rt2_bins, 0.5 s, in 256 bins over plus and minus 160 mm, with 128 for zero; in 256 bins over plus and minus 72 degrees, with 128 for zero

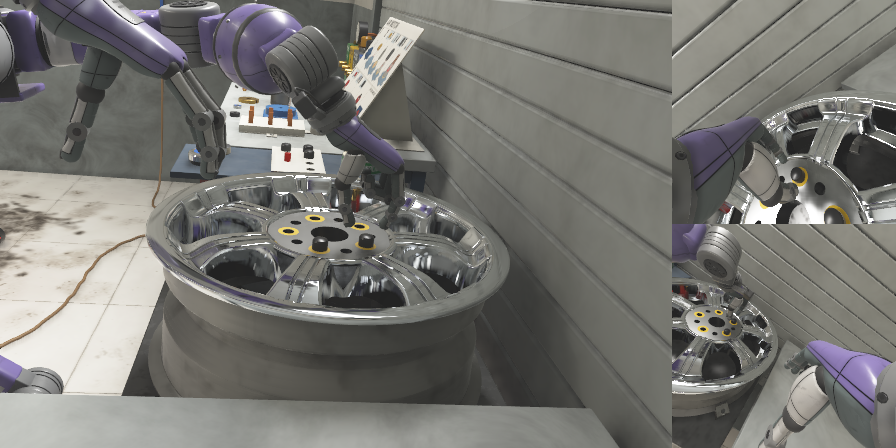R 418 -311 1043, 0 0 -100, 100 0 0, 96, tips 15 -12 123, 21 106 124, 4 106 125, -13 107 122. L 666 -83 906, 0 0 -100, -100 0 0, 19, tips 15 -23 124, 15 -70 125, 7 -44 66, -10 -41 60. Base. Camera 525 -830 1197, 12 92 -37, 99 -9 10

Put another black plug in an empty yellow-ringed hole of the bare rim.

0 128 128 128 128 128 128 0 128 128 128 128 128 128 128 128 128 128 128 128 116 212 131 128 128 128 202 128 128 128 128 128 128 127 127 132 128 129 131 128 128 128
